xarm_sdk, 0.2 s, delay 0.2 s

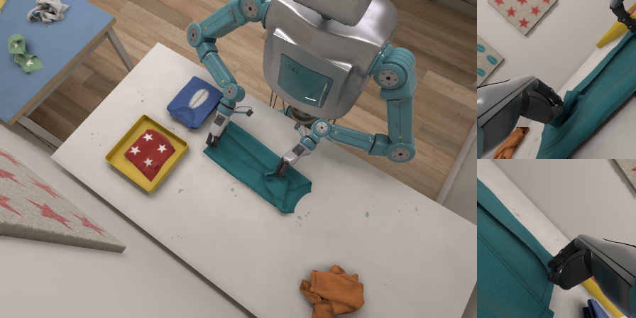R 443 -196 23, 35 -3 -94, 94 2 35, 8, tips 13 35 123, 23 57 127, 4 58 126. L 408 98 41, 58 -3 -81, -80 18 -57, 0, tips 16 -48 121, 23 -56 126, 4 -52 124. Base. Camera 775 211 1196, -26 -23 -94, -57 82 -5
right.set_servo_cartesian([442.9, -196.3, 23.0, 159.7, 1.7, 90.4])
right.set_gripper_position(69)
right.move_thumb(12.7, 34.6, 122.6)
right.move_index(23.0, 56.8, 127.4)
right.move_middle(3.5, 58.0, 125.8)
left.set_servo_cartesian([408.2, 98.0, 41.1, -144.8, 4.6, -99.8])
left.set_gripper_position(0)
left.move_thumb(16.0, -48.0, 121.1)
left.move_index(23.1, -56.5, 126.0)
left.move_middle(4.1, -52.3, 124.3)
base.move(0.0, 0.0, 0.0)

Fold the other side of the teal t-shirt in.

right.set_servo_cartesian([440.9, -196.3, 23.0, 159.7, 1.7, 90.4])
right.set_gripper_position(58)
right.move_thumb(14.3, 34.8, 123.4)
right.move_index(22.0, 59.8, 127.4)
right.move_middle(3.6, 57.5, 126.0)
left.set_servo_cartesian([406.3, 97.0, 40.2, -144.3, 4.7, -99.8])
left.move_thumb(19.3, -72.4, 107.3)
left.move_index(18.9, -32.0, 114.0)
left.move_middle(4.8, -43.4, 119.7)
